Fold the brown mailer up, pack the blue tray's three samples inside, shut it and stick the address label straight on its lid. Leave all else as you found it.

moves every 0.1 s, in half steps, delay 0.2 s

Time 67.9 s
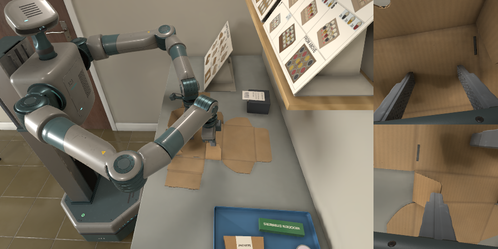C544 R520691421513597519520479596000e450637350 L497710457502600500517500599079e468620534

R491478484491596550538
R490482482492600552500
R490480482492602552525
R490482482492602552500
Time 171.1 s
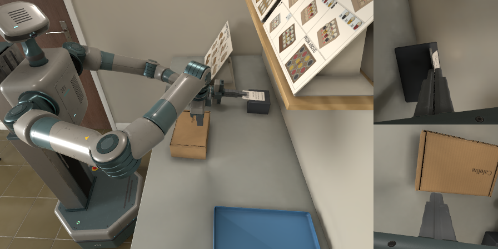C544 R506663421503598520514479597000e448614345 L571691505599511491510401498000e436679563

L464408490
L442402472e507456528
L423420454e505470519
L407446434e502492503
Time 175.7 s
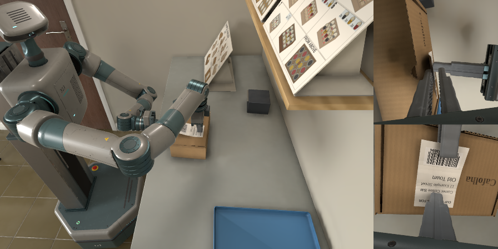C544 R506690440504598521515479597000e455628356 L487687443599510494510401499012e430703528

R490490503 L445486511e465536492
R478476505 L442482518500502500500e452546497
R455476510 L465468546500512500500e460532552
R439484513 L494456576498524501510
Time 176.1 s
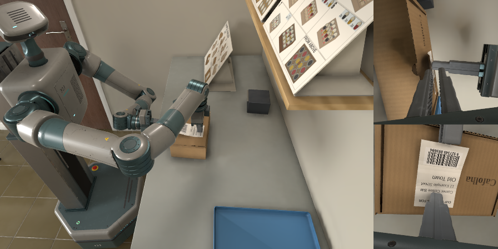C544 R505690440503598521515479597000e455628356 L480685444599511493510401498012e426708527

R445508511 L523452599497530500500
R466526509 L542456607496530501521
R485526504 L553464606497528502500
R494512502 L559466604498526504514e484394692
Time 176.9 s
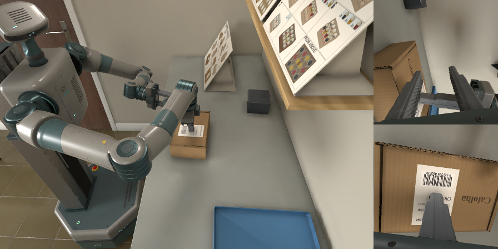C544 R495689442503598521515479597000e454628352 L490673476593513464513401497064e418686581

R445510508 L520488538498510501500
R465526505e499510498
R487526500
R496510501 L500498500
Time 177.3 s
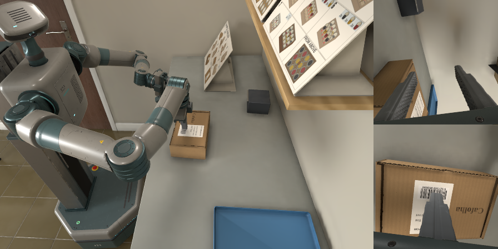C544 R487689443504598521515479597000e453627350 L494670485590513458513401497071e412676593

R497480500
R495456494
R483432460
R467418419500500500529
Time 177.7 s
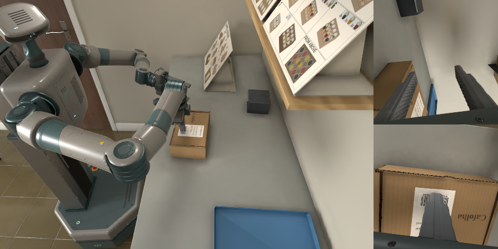C544 R486690443503598521515479597000e452626350 L495670485590513458513401497071e412676594

R456412390
R451416380500500500540e431458407
R458428398500500500540e438468422
R468446424498500501523e452478443
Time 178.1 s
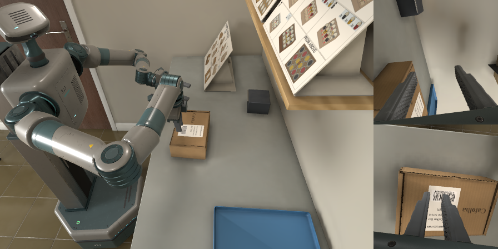C544 R481675427504598521515479597047e444620336 L495670485590513458513401497071e412676594

R481468456e474490470
hold
R498494494
hold
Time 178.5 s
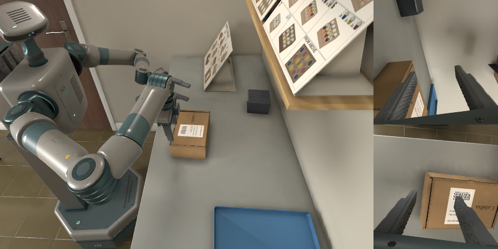C544 R477668417504598521515479597070e438617328 L495670485590513458513401497071e412676594

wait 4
L499500498
hold
hold
hold
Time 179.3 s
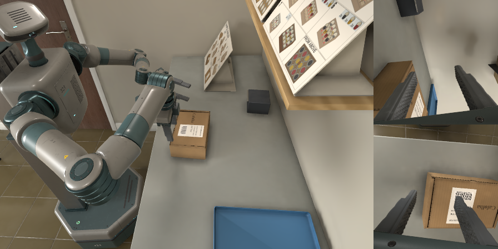C544 R477668417503598520515479597070e438616329 L495670485590513458513401497071e412676593

L497498500
hold
hold
hold
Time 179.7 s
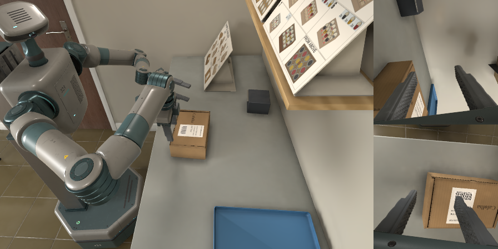C544 R477668417503598520515479597070e438616329 L495670485590513458513401497071e412676593

hold
hold
hold
hold
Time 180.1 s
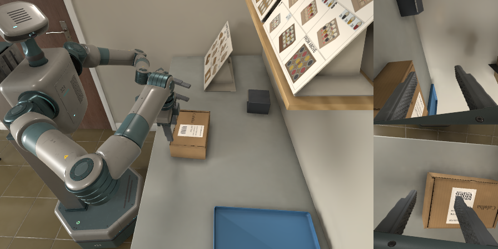C544 R477668417503598520515479597070e438616329 L495670485590513458513401497071e412676593

done
